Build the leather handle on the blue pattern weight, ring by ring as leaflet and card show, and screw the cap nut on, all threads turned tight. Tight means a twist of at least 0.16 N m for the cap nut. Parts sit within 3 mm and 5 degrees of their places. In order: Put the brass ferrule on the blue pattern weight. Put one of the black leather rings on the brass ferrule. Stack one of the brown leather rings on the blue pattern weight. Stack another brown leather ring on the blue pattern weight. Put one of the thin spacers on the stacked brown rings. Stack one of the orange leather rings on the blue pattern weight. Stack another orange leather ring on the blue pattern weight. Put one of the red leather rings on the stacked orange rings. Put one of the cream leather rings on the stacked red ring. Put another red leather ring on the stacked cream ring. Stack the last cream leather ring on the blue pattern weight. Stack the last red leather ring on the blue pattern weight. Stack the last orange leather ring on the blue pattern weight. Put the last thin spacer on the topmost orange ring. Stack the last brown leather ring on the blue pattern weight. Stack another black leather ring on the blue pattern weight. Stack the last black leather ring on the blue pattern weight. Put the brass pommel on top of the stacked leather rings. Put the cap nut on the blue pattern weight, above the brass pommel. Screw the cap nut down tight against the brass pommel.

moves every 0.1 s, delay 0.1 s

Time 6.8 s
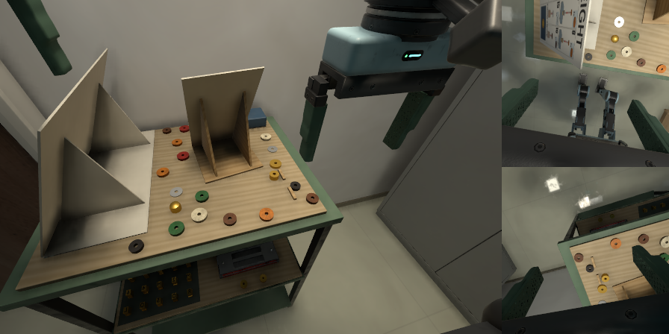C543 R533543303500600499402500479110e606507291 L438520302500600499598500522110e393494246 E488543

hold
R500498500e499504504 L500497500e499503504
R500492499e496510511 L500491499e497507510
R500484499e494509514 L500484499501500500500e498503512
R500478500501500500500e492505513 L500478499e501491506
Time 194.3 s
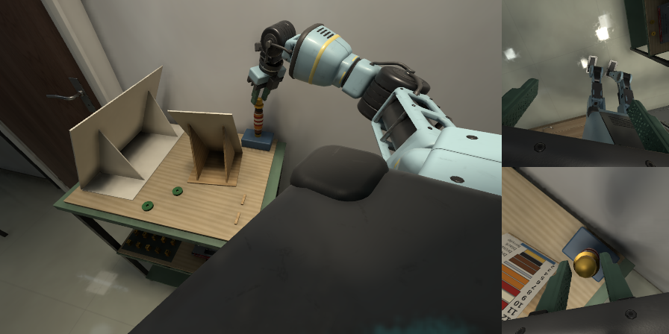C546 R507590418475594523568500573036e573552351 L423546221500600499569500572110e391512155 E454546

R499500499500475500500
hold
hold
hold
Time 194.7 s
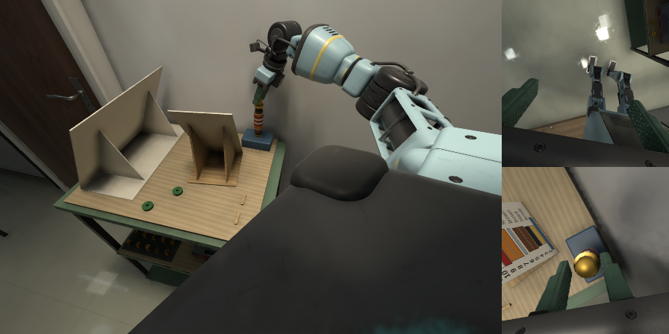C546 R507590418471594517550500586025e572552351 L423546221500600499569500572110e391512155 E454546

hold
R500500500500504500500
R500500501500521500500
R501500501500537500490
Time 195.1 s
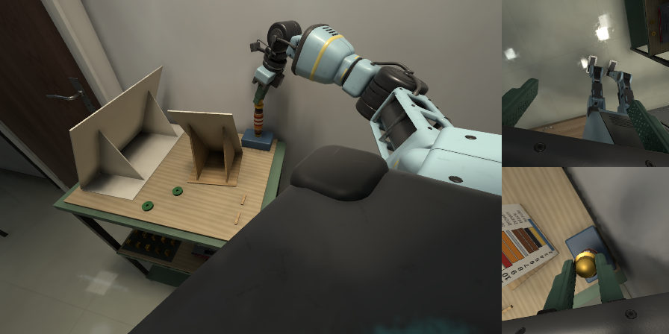C546 R507590418473594521562500579025e572552351 L423546221500600499569500572110e391512155 E454546

R501500501500544500500
R501500501500547500500
R501500500500549501500
R501500500500552501500
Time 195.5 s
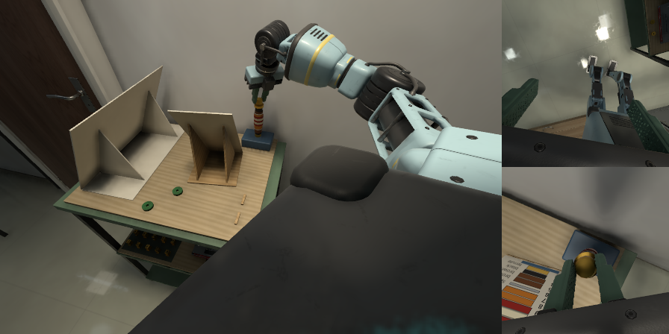C546 R507590419493594533598500520025e569552352 L423546221500600499569500572110e391512155 E454546

R501500500500555501500
R501500500500557501500
R501500499500559501500
R501500499500559501500
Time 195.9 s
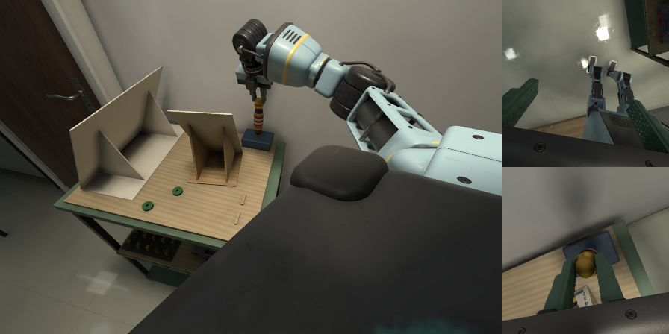C546 R508590419521594527579499439025e553552354 L423546221500600499569500572110e391512155 E454546

R501500498500555501500
R500500498500534501500
R500500499500512500500
hold
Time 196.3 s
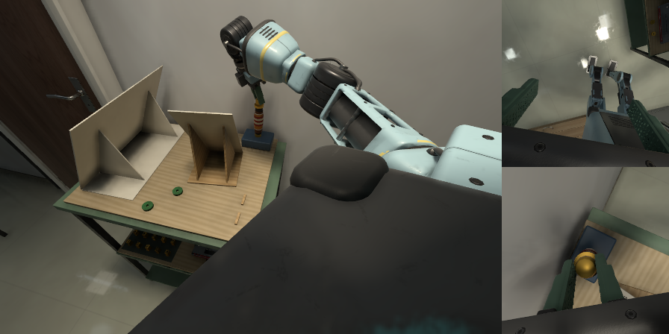C546 R508590418532594513538500407025e541551354 L423546221500600499569500572110e391512155 E454546

hold
R499500499500500501511
hold
hold
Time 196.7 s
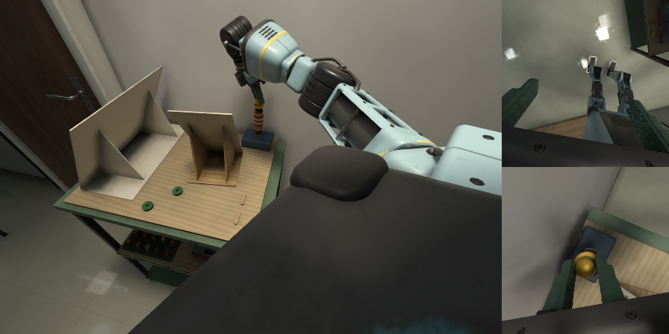C546 R508590418532594513538500407036e541551354 L423546221500600499569500572110e391512155 E454546

hold
R500501501500495500500
R500501502500475500500
R500500502500453500500
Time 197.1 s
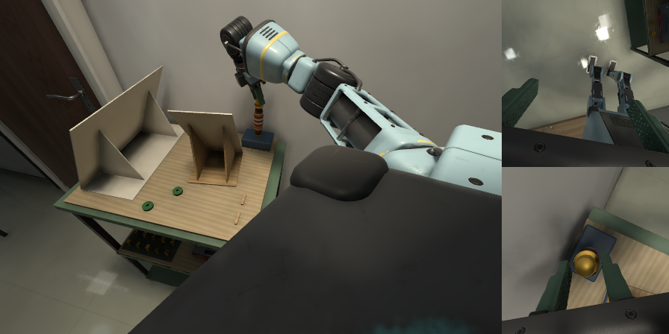C546 R508590418529594518552500415036e545551354 L423546221500600499569500572110e391512155 E454546

R500499501500443500500
R499500501500442500500
R498500501500443500500
R498500500500444500500
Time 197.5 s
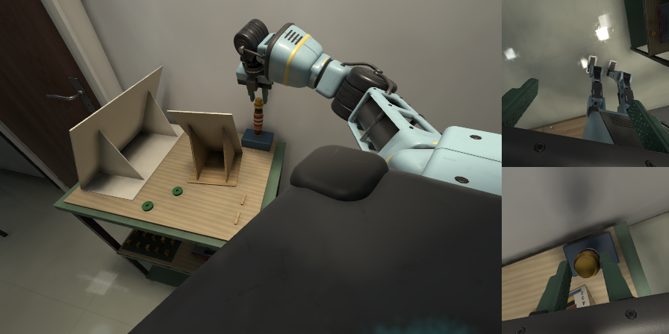C546 R507590419506594534599499484036e563553353 L423546221500600499569500572110e391512155 E454546

R498500500500447500500
R499500500500450500500
R499500500500452500500
R499500499500453501500
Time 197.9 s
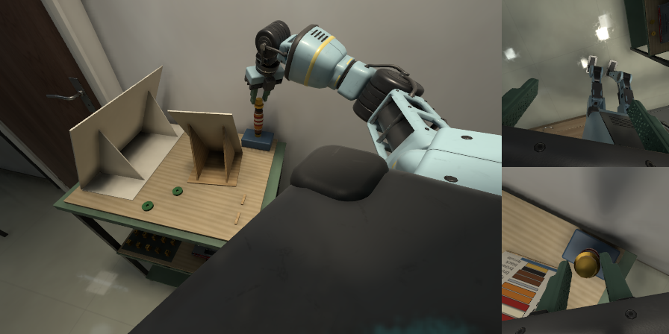C546 R507590419478594526576500565036e572553351 L423546221500600499569500572110e391512155 E454546

R499500499500456500481e500497500
R500500500500472500500
hold
R500500500500498500500
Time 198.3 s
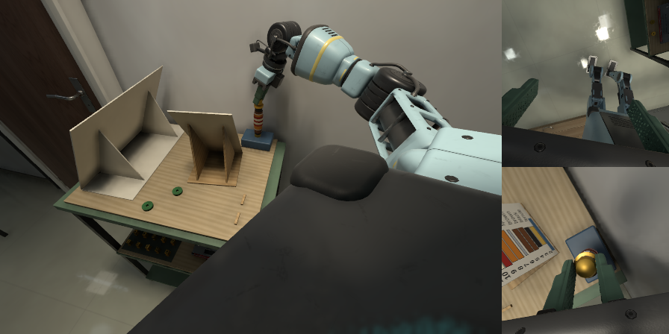C546 R507590419470594517550500586025e572552351 L423547222500600499569500572110e391512155 E454546

R500500500500502500500
R500500500500517500500
R501500501500535500500
R501500501500544500500
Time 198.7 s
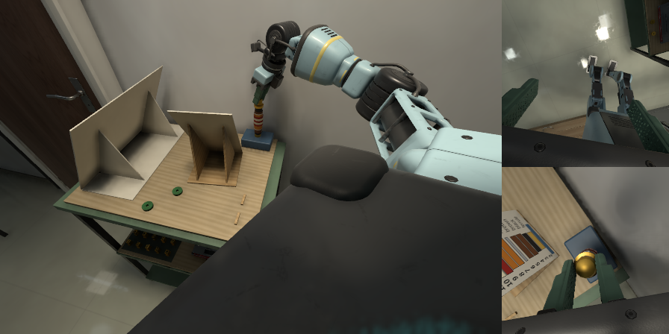C546 R507590419478594526577500564025e573552351 L423547222500600499569500572110e391512155 E454546

R501500501500547500500
R501500500500549500500
R501500500500551501500
R501501500500554501500
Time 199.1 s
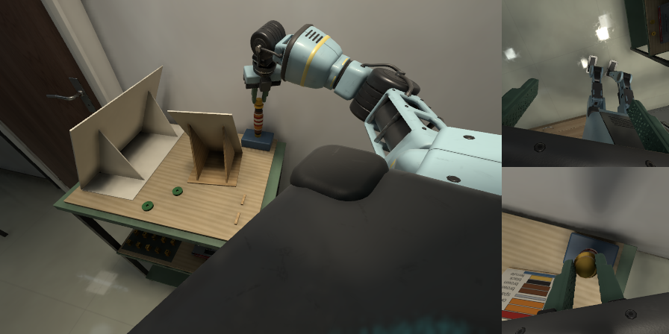C546 R507590419499594534600500504025e567553352 L423547222500600499569500572110e391512155 E454546

R501501500500557501500
R501501499500558501500
R501501499500559501500
R501501498500557501500
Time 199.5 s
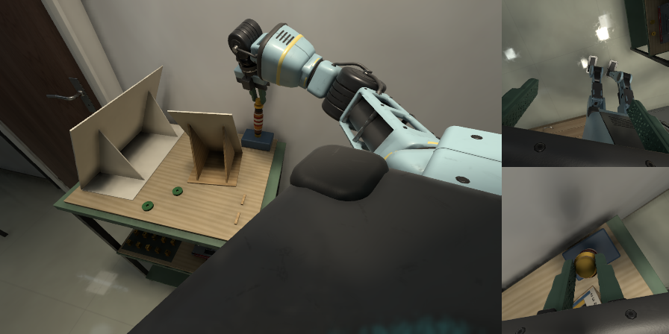C546 R508590419526594523567500426025e549553354 L423547222500600499569500572110e391512155 E454546

R500501498500539501500
hold
hold
R500501499500500501511
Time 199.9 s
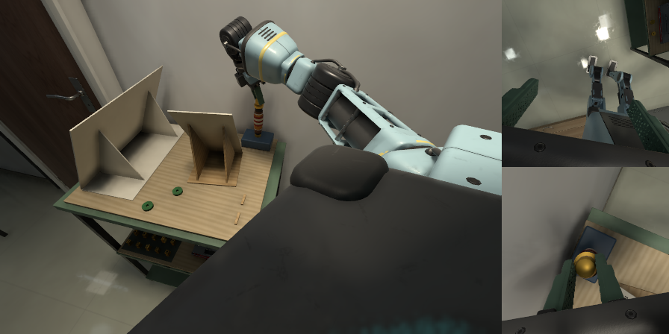C546 R508590418532594513538500408025e540551354 L423547222500600499569500572110e391512155 E454546

hold
hold
hold
R500500501500498500500
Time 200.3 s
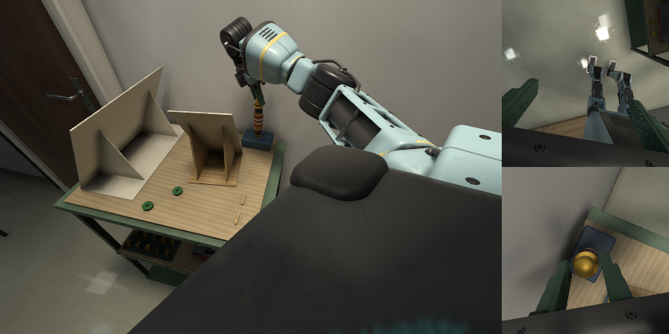C546 R508591418532594513538500408036e541551354 L423547222500600499569500572110e391512155 E454546

R499500502500480500500
R499500502500457500500
R500500501500444500500
R500500500500441500500
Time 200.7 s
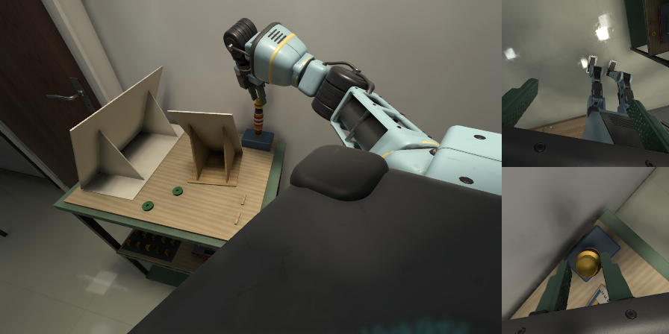C546 R508591419520594528580500441036e554553354 L423547222500600499569500572110e391512155 E454546

R499500500500442500500
R498500501500444500500
R498500500500447500500
R498499500500449500500
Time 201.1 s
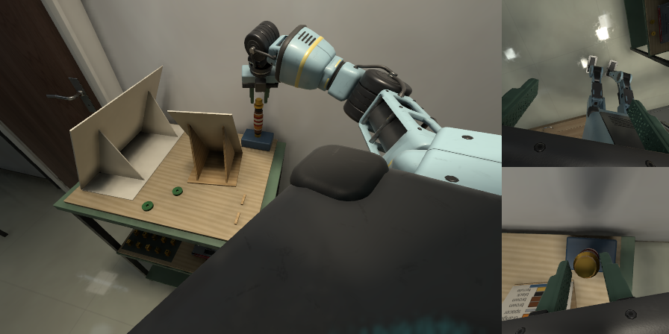C546 R507591419493594534598500521036e569554352 L423547222500600499569500572110e391512155 E454546

R499500500500451500500
R499500500500453500500
R499500499500455500481
R499500499500468500500
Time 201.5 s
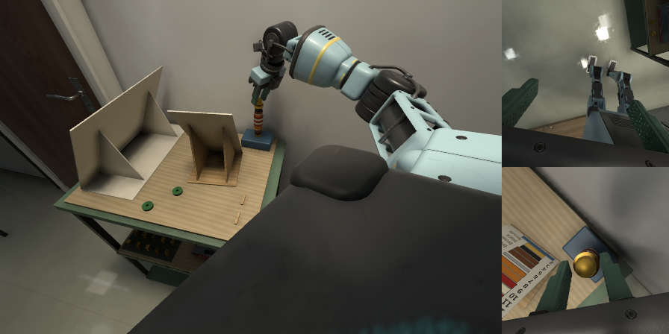C546 R507590419473594520560500580033e572553351 L423547222500600499569500572110e391512155 E454546

hold
hold
R500500500
R500500500500513500500
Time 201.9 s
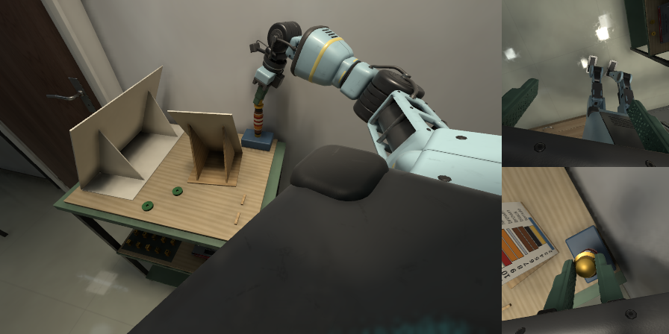C546 R507590418470594517550500586024e571554351 L423547222500600499569500572110e391512155 E454546

R500500501500532500490
R501500501500543500500
R501500501500546500500
R501500501500548500500
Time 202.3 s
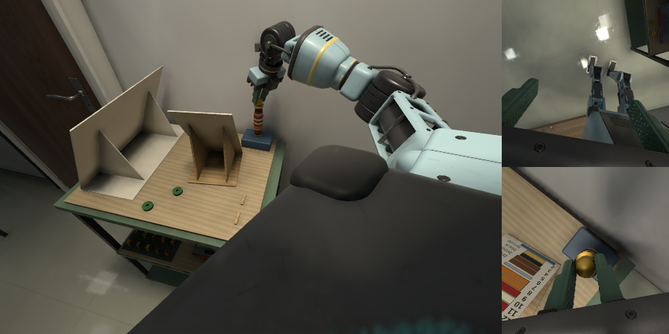C546 R507591419485594530589500545024e571554351 L423547222500600499569500572110e391512155 E454546

R501500500500551501500
R501500500500554501500
R501500500500556501500
R501500499500558501500
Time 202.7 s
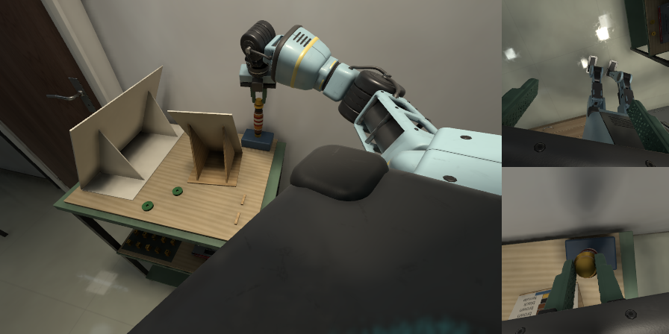C546 R508591419515594531590500457024e560554354 L423547222500600499569500572110e391512155 E454546

R501501499500559501500
R501501499500559501500
R500501498500543501500
R500501499500519500500
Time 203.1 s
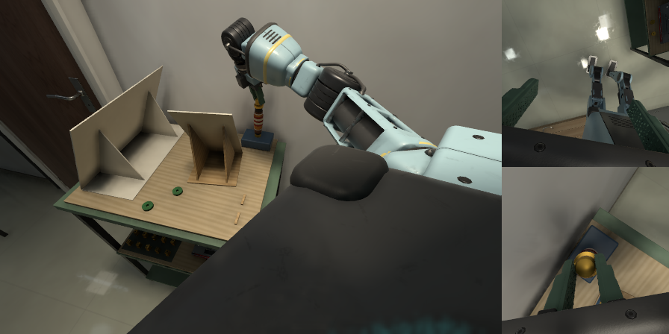C546 R508590419532594514542500409024e541552354 L423547222500600499569500572110e391512155 E454546

hold
hold
R500501499500500501512
hold
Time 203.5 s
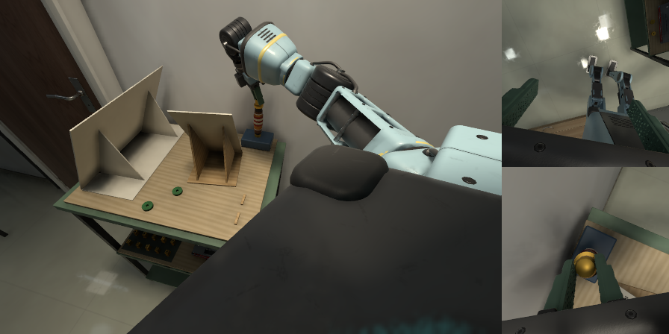C546 R508590418532594514538500408024e540552354 L423547222500600499569500572110e391512155 E454546

hold
hold
hold
hold
R500500500
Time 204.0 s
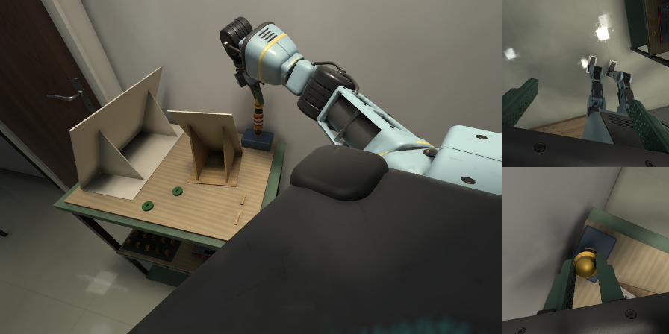C546 R508591418532594513538500408036e541553354 L423547222500600499569500572110e391512155 E454546

R500499501500485500500
R499500502500461500500
R500500502500446500500
R499500501500441500500
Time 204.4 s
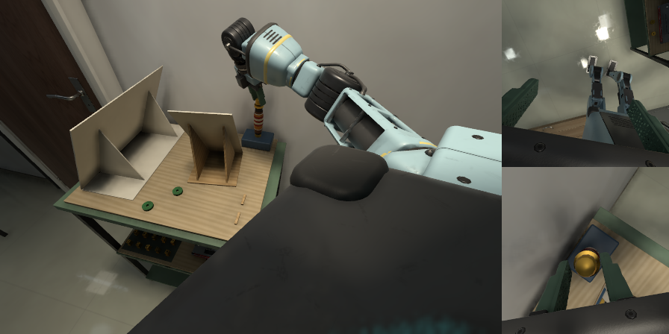C546 R508591419524594524570500428036e552554354 L423547222500600499569500572110e391512155 E454546

R498500501500442500500
R498500500500443500500
R498499500500445500500
R499500500500449500500
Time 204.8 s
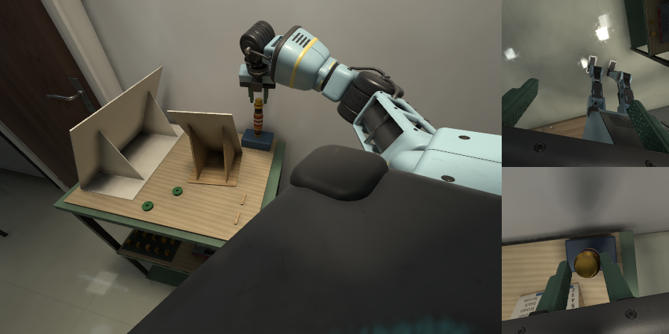C546 R507591419498594534600500508036e568555352 L423547222500600499569500572110e391512155 E454546

R499500500500451500500
R499500500500453500500
R499500500500454500500
R499500499500465500481
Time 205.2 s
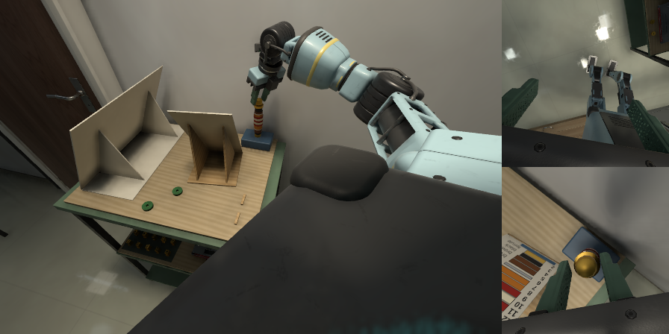C546 R507591419475594524569500572036e572554351 L423547222500600499569500572110e391512155 E454546

R500500499500483500500
R500500500
hold
R500500500500511500500
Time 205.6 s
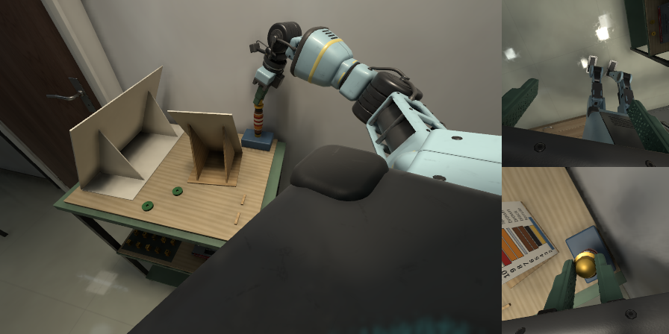C546 R507591418470594517550500587024e571555351 L423547222500600499569500572110e391512155 E454546

R500500501500529500492e505496499
R501500501500541500500
R501500501500546500500
R501500500500548500500
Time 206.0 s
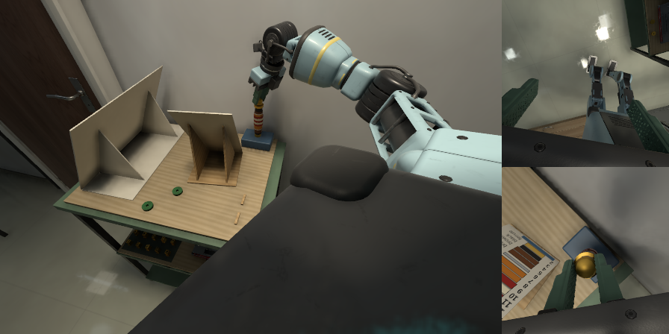C546 R507591419481594528583500556024e571553351 L423546221500600499569500572110e391512155 E454546

R501500500500550501500
R501500500500553501500
R501500500500556501500
R501500499500558501500
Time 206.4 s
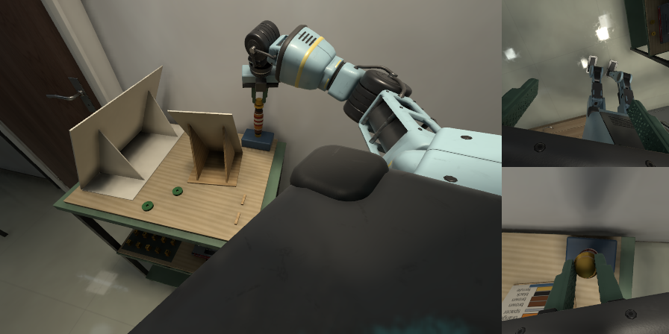C546 R508591419507594534598499481024e560554353 L423546221500600499569500572110e391512155 E454546

R501500499500559501500
R501500499500559501500
R500500498500547501500
R500500499500524501500
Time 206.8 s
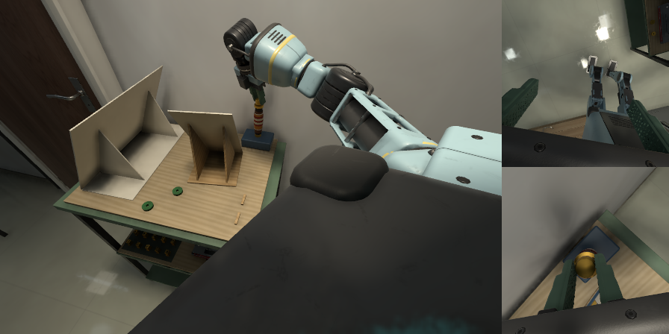C546 R508590419530594517549500413024e542552354 L423546221500600499569500572110e391512155 E454546

hold
hold
R500500499500500500500
hold
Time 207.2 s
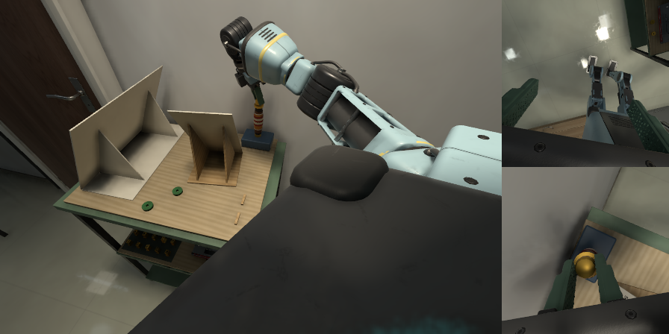C546 R508590418532594513538500407024e540552354 L423546221500600499569500572110e391512155 E454546

R499500499500500500512
hold
R500500500
hold
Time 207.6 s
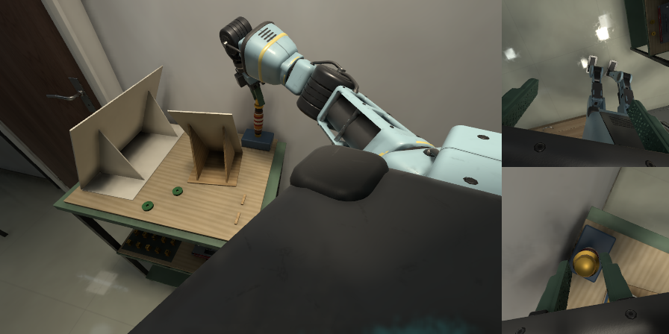C546 R508590418532594513538500407036e540552354 L423546221500600499569500572110e391512155 E454546

R501501501500489500500
R500500502500465500500
R499500502500448500500
R499500501500442500500
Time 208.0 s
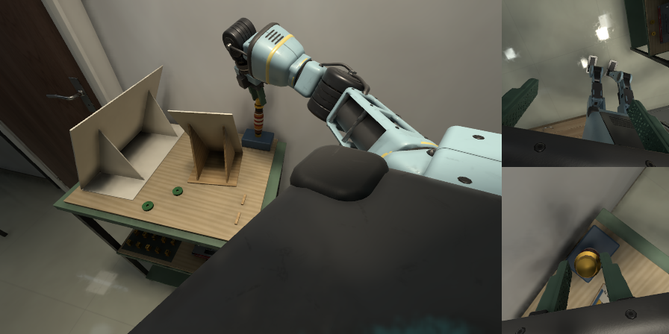C546 R508590419523594526575500434036e551554354 L423546221500600499569500572110e391512155 E454546

R499500500500442500500
R498500500500443501500
R498500500500445500500
R498500500500448500500
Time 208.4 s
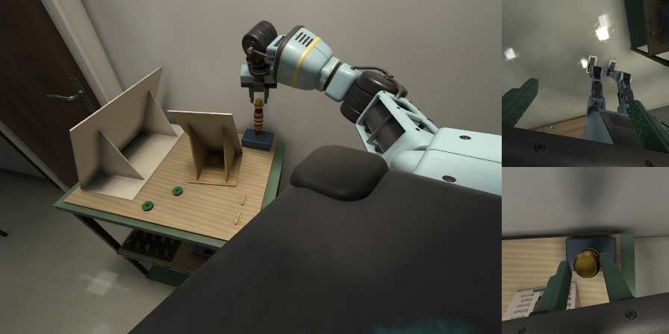C546 R507591419496594534599499514036e568554352 L423546221500600499569500572110e391512155 E454546

R499500500500451500500
R499500500500453500500
R499500499500454500500
R499500499500461500481
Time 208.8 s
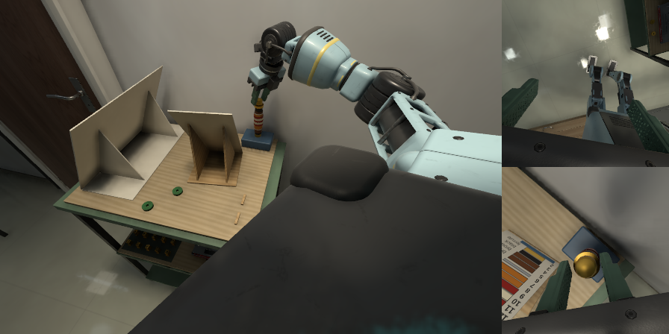C546 R507591418475594522565500576036e572554351 L423546221500600499569500572110e391512155 E454546

R499500500500479501500
hold
R500499500
R500499500500507500500
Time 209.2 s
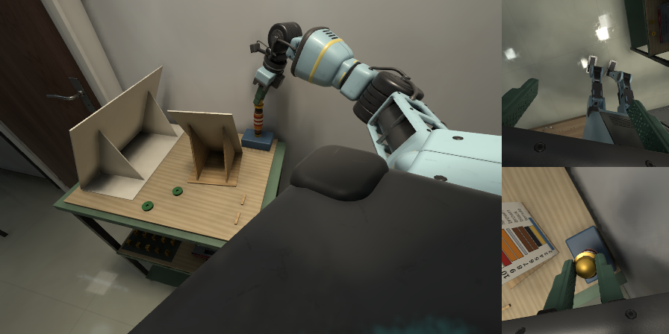C546 R507591418470594517550500587025e571554351 L423546221500600499569500572110e391512155 E454546

R500500501500525500500
R501500501500539500490e502496500
R501500501500545500500
R501500501500548500500
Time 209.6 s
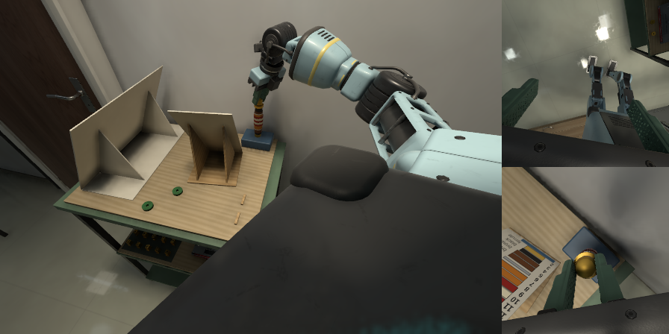C546 R507591419483594529586500551024e572554351 L423546222500600499569500572110e391512155 E454546

R501500500500550500500
R501500500499553501500
R501500500499555501500
R501500500500557500500
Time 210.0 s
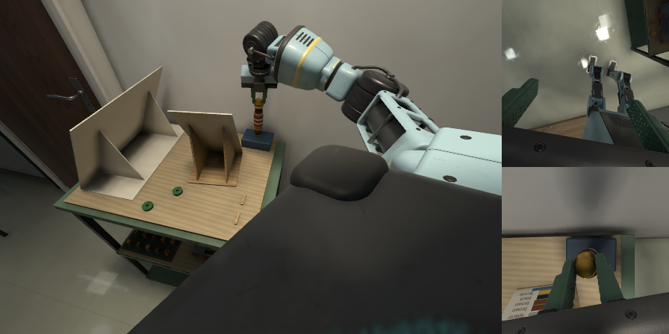C546 R508591419509594533597500475024e561554353 L423547222500600499569500572110e391512155 E454546

R501500499500559500500
R501500499500559501500
R501500498500551500500
R500500499500529500500
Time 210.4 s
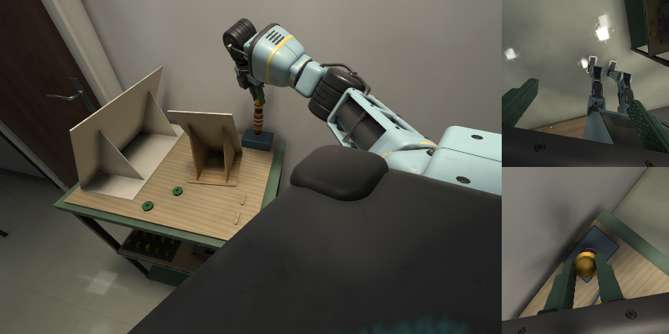C546 R508591419531594515545500411024e542553354 L423547222500600499569500572110e391512155 E454546

hold
hold
hold
R500500499500500500512
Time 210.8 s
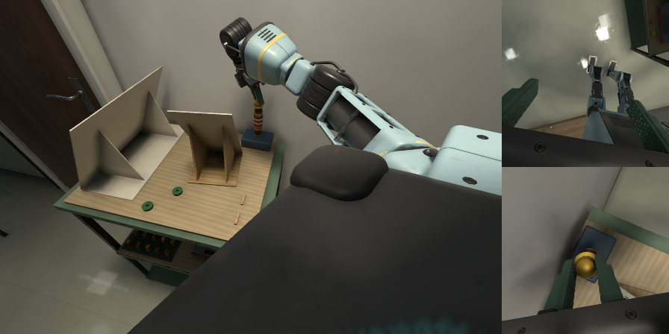C546 R508591418532594513538500408024e540552354 L423547222500600499569500572110e391512155 E454546

hold
hold
R500500500
R500500501500493500500
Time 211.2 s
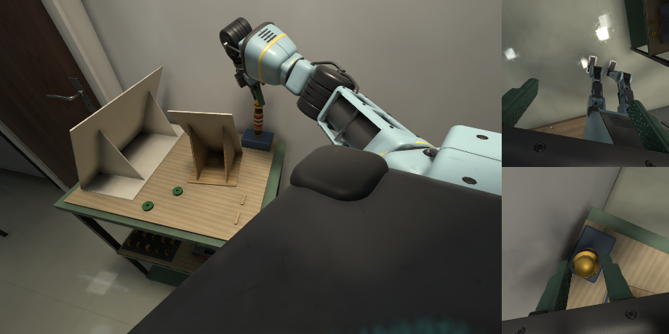C546 R508591418532594513538500408036e540552354 L423547222500600499569500572110e391512155 E454546

R499500502500471500500
R499500502500450500500
R500500501500442500500
R500500500500442501500
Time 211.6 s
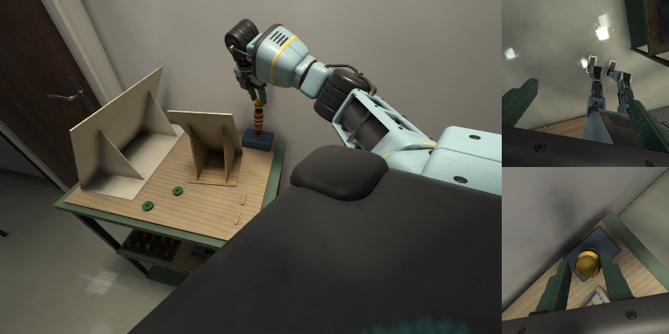C546 R508591419518594529585499448036e555554354 L423547222500600499569500572110e391512155 E454546

R498500500500443501500
R497500500500444500500
R498500500500447500500
R499500500500450500500
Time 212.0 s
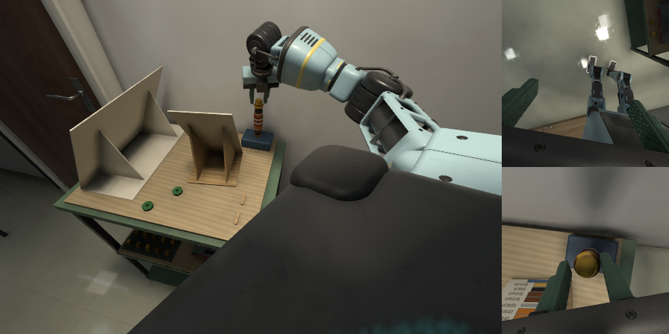C546 R507591419490594533596500529036e569554352 L423547222500600499569500572110e391512155 E454546

R499500500500452500500
R499499500500454500500
R499500499500459500481
R499500499500476500500
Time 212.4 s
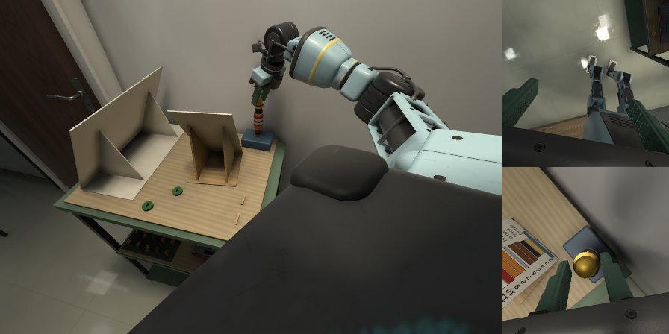C546 R507591418472594519556500583034e571554351 L423547222500600499569500572110e391512155 E454546

R500500500500492500500
hold
R500499500500505500500
R500499501500521500500e504496499
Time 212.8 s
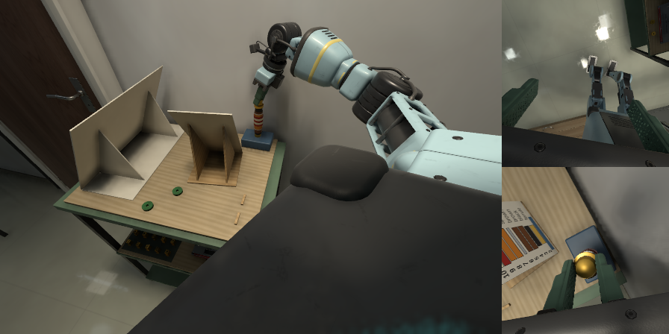C546 R507591418471594518552500585025e571554351 L423547222500600499569500572110e391512155 E454546

R501500501500537500490
R501500501500545500500
R501500501500547500500
R501500500500549500500
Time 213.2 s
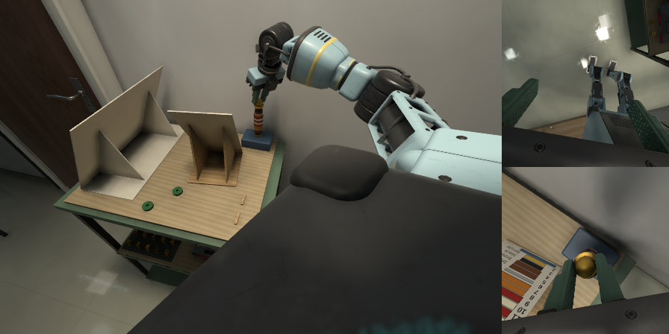C546 R507591419487594531592500538025e570554352 L423547222500600499569500572110e391512155 E454546

R501500500500552501500
R501500500500555501500
R501500500500557501500
R501500499500558501500
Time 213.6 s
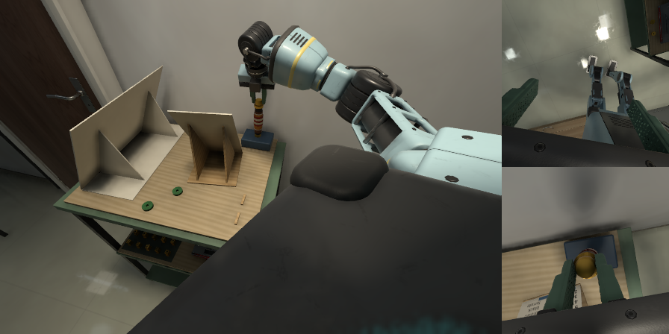C546 R508591419515594531591500458025e558554354 L423547222500600499569500572110e391512155 E454546

R501500499500559501500
R501500498500555501500
R500500498500534500500
R500500499500512500500
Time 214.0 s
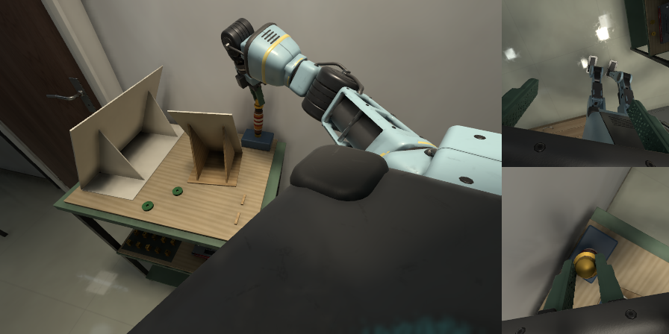C546 R508591418532594513540500408025e541552354 L423547222500600499569500572110e391512155 E454546

hold
hold
R500500499500500500511
hold
